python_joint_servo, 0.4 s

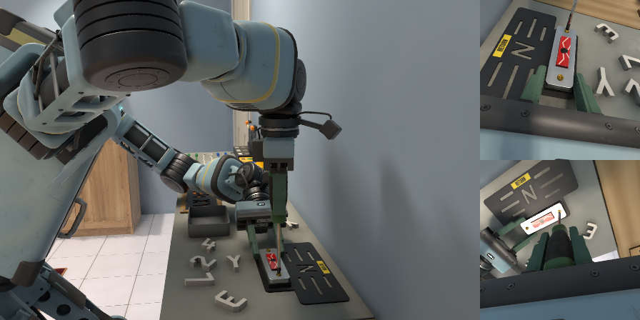R joints -20 120 50 118 -74 78 -110, 445 -316 158, 1 0 -100, -35 -94 -1, 29. L joints 74 1 -62 80 -103 52 -43, 457 -212 20, -8 -86 -50, -99 10 -1, 42. Torso joints 378. Base. Camera 235 -927 381, 22 95 -22, 97 -23 -1
right.servo_j([-0.341, 2.100, 0.870, 2.053, -1.295, 1.361, -1.921])
right.gripper.move(0.029)
left.servo_j([1.299, 0.012, -1.085, 1.398, -1.797, 0.911, -0.757])
left.gripper.move(0.042)
torso.move(0.378)
base.move(0.000, 0.000, 0.000)

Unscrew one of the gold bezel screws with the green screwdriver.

right.servo_j([-0.358, 2.090, 0.912, 2.048, -1.292, 1.390, -2.333])
right.gripper.move(0.000)
left.servo_j([1.300, 0.013, -1.084, 1.400, -1.797, 0.913, -0.756])
left.gripper.move(0.030)
